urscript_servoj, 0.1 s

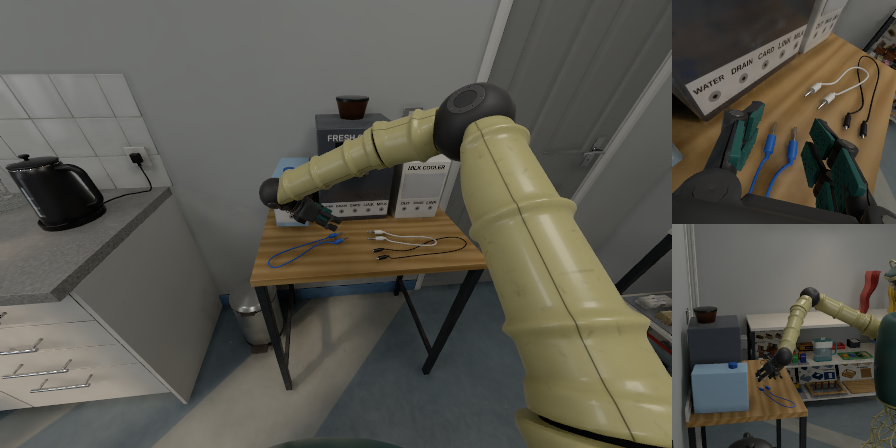R joints 119 3 55 91 87 95 136, 805 25 93, 40 -65 -65, -85 -53 0, 56. Torso joints 525. Camera 138 0 541, 82 0 -57, 1 -100 0
servoj([2.0852, 0.0454, 0.9539, 1.5822, 1.5121, 1.6595, 2.3753])
rq_move(128)
set_torso([0.525])

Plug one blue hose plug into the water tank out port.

servoj([2.0836, 0.0377, 0.9461, 1.5811, 1.5045, 1.6629, 2.3813])
